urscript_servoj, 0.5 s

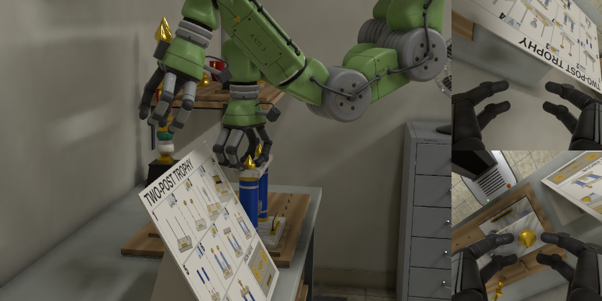R joints -48 22 17 75 115 154 101, 411 169 948, 0 0 -100, 48 88 0, 38, tips 18 -26 130, 18 28 130, -18 22 130, -18 -23 129. L joints 33 2 52 81 125 145 30, 507 471 1084, 35 19 -92, -50 87 -1, 54, tips 18 35 134, 18 -35 134, -18 -34 134, -18 35 134. Torso joints 777. Base. Camera 156 1587 1270, 20 -96 -19, -98 -20 0
servoj([-0.8365, 0.3921, 0.3054, 1.3141, 2.0049, 2.6876, 1.7707]) # right
rq_move(179) # right
set_thumb([0.018, -0.026, 0.130]) # right
set_index([0.018, 0.028, 0.130]) # right
set_middle([-0.018, 0.022, 0.130]) # right
set_ring([-0.018, -0.023, 0.129]) # right
servoj([0.5847, 0.0264, 0.9121, 1.4171, 2.1738, 2.5225, 0.5222]) # left
rq_move(146) # left
set_thumb([0.018, 0.035, 0.134]) # left
set_index([0.018, -0.035, 0.134]) # left
set_middle([-0.018, -0.034, 0.134]) # left
set_ring([-0.018, 0.035, 0.134]) # left
set_torso([0.777])
set_base([0.000, 0.000, 0.0000])

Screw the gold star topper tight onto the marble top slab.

servoj([-0.8347, 0.3854, 0.3490, 1.2952, 1.9597, 2.7392, 1.7228]) # right
rq_move(188) # right
set_thumb([0.018, -0.025, 0.130]) # right
set_index([0.018, 0.025, 0.130]) # right
set_middle([-0.018, 0.024, 0.131]) # right
set_ring([-0.018, -0.025, 0.130]) # right
rq_move(145) # left
set_middle([-0.018, -0.034, 0.133]) # left
set_ring([-0.018, 0.034, 0.134]) # left
set_base([0.000, 0.000, -0.0001])
